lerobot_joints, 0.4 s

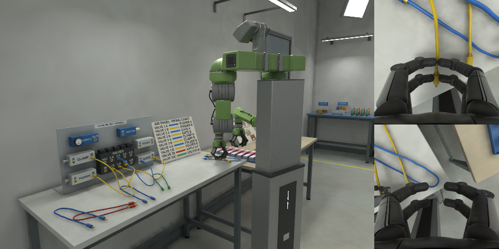R joints 14 -36 94 41 42 -122 135, 439 -287 99, 0 -1 -100, -28 -96 1, 26, tips 19 -21 131, 18 21 131, -18 21 131, -18 -21 131. L joints -39 4 71 8 30 -99 137, 457 -111 34, 1 -1 -100, -39 -92 0, 0, tips 18 9 131, 18 -7 131, -18 -12 130, -18 12 130. Torso joints 801. Base. Camera -878 1070 578, 82 -56 -16, -57 -82 -2
{"right_j1.pos": 13.6, "right_j2.pos": -36.4, "right_j3.pos": 93.7, "right_j4.pos": 41.2, "right_j5.pos": 41.7, "right_j6.pos": -122.1, "right_j7.pos": 134.8, "right_grip.pos": 20, "right_thumb_x.pos": 18.6, "right_thumb_y.pos": -20.9, "right_thumb_z.pos": 130.9, "right_index_x.pos": 18.4, "right_index_y.pos": 20.7, "right_index_z.pos": 130.7, "right_middle_x.pos": -18.4, "right_middle_y.pos": 20.8, "right_middle_z.pos": 130.6, "right_ring_x.pos": -18.4, "right_ring_y.pos": -20.7, "right_ring_z.pos": 130.8, "left_j1.pos": -39.2, "left_j2.pos": 4.2, "left_j3.pos": 70.7, "left_j4.pos": 7.8, "left_j5.pos": 30.3, "left_j6.pos": -98.8, "left_j7.pos": 136.7, "left_grip.pos": 0, "left_thumb_x.pos": 17.8, "left_thumb_y.pos": 8.7, "left_thumb_z.pos": 131.1, "left_index_x.pos": 18.4, "left_index_y.pos": -7.2, "left_index_z.pos": 130.5, "left_middle_x.pos": -18.4, "left_middle_y.pos": -11.9, "left_middle_z.pos": 130.2, "left_ring_x.pos": -18.4, "left_ring_y.pos": 12.1, "left_ring_z.pos": 129.8, "t1.pos": 801.1, "forward.pos": 0.0, "left.pos": 0.0, "turn_left.pos": 0.0}

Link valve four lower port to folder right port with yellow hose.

{"right_j1.pos": 0.2, "right_j2.pos": -38.5, "right_j3.pos": 91.7, "right_j4.pos": 40.6, "right_j5.pos": 37.7, "right_j6.pos": -115.0, "right_j7.pos": 144.2, "right_grip.pos": 20, "right_thumb_x.pos": 18.7, "right_thumb_y.pos": -20.9, "right_thumb_z.pos": 130.9, "right_index_x.pos": 18.4, "right_index_y.pos": 20.8, "right_index_z.pos": 130.6, "right_middle_x.pos": -18.4, "right_middle_y.pos": 20.9, "right_middle_z.pos": 130.6, "right_ring_x.pos": -18.4, "right_ring_y.pos": -20.8, "right_ring_z.pos": 130.8, "left_j1.pos": -32.0, "left_j2.pos": -0.7, "left_j3.pos": 75.0, "left_j4.pos": 10.9, "left_j5.pos": 32.2, "left_j6.pos": -102.7, "left_j7.pos": 116.7, "left_grip.pos": 0, "left_thumb_x.pos": 18.1, "left_thumb_y.pos": -13.3, "left_thumb_z.pos": 113.1, "left_index_x.pos": 18.4, "left_index_y.pos": 23.7, "left_index_z.pos": 103.6, "left_middle_x.pos": -18.4, "left_middle_y.pos": 18.2, "left_middle_z.pos": 105.6, "left_ring_x.pos": -18.4, "left_ring_y.pos": -17.3, "left_ring_z.pos": 106.3, "t1.pos": 801.1, "forward.pos": 0.0, "left.pos": 0.0, "turn_left.pos": 0.0}
